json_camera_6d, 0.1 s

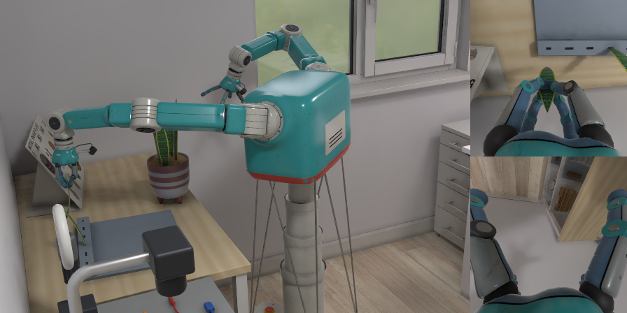R -45 -205 2427, -30 85 42, -93 -36 7, 126, tips 0 -94 107, 94 0 109, 0 95 109, -95 0 109. L -541 88 1949, 0 94 34, 87 17 -47, 1, tips 0 6 123, 7 0 123, 0 -8 122, -8 0 122. Base. Camera 920, -5 -93 -35
{"right": {"position": [-0.045, -0.205, 2.427], "rotation": [-0.210, 0.370, -0.905, -0.929, -0.364, 0.066], "gripper": 0.126, "thumb": [0.000, -0.094, 0.107], "index": [0.094, 0.000, 0.109], "middle": [0.000, 0.095, 0.109], "ring": [-0.095, 0.000, 0.109]}, "left": {"position": [-0.541, 0.088, 1.949], "rotation": [0.495, -0.294, 0.818, 0.869, 0.165, -0.467], "gripper": 0.001, "thumb": [0.000, 0.006, 0.123], "index": [0.007, 0.000, 0.123], "middle": [0.000, -0.008, 0.122], "ring": [-0.008, 0.000, 0.122]}, "base": [0.000, 0.000, 0.000]}

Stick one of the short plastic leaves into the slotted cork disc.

{"right": {"position": [-0.045, -0.205, 2.427], "rotation": [-0.210, 0.370, -0.905, -0.929, -0.364, 0.066], "gripper": 0.126, "thumb": [0.000, -0.095, 0.108], "index": [0.095, 0.000, 0.108], "middle": [0.000, 0.095, 0.109], "ring": [-0.095, 0.000, 0.108]}, "left": {"position": [-0.541, 0.089, 1.949], "rotation": [0.495, -0.294, 0.818, 0.869, 0.165, -0.467], "gripper": 0.000, "thumb": [0.000, -0.005, 0.116], "index": [-0.008, 0.000, 0.113], "middle": [0.000, 0.005, 0.115], "ring": [0.005, -0.001, 0.114]}, "base": [0.000, 0.000, 0.000]}
